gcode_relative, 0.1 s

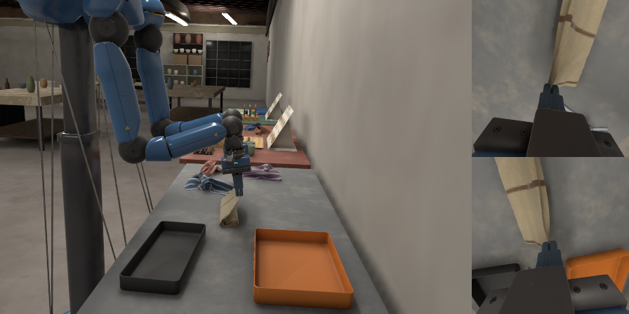R 478 -122 921, 15 1 -99, 99 7 15, 2. L 466 89 922, 15 1 -99, -99 -6 -15, 2. Base. Camera 523 -1439 1342, -4 97 -22, 100 5 4

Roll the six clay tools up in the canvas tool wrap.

T1 G91 G1 X6.1 Y0.7 Z-6.2 A-0.5 B0.3 C0.0 S0.4
T2 G91 G1 X6.9 Y0.0 Z-6.6 A-0.3 B0.6 C0.0 S5.5
